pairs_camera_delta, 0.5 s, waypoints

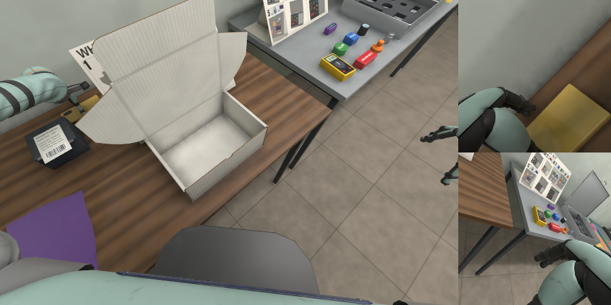R 438 13 414, 1 47 88, 10 -88 47, 81, tips 13 -10 103, 18 89 104, 3 90 105. L -547 -167 715, 1 47 88, 69 63 -35, 79, tips 12 6 104, 18 -85 105, 3 -86 105. Base. Head 6 54. Camera 566, -1 -47 -88

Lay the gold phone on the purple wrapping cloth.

R: position x=+0 y=+0 z=+0 | L: position x=+0 y=+2 z=+4 grip=+1 thumb thumb_x=+0 thumb_y=+1 thumb_z=+0 index index_x=+0 index_y=+0 index_z=+0 middle middle_x=+0 middle_y=+0 middle_z=+0 | base forward=+0 left=+0 turn_left=+0.0
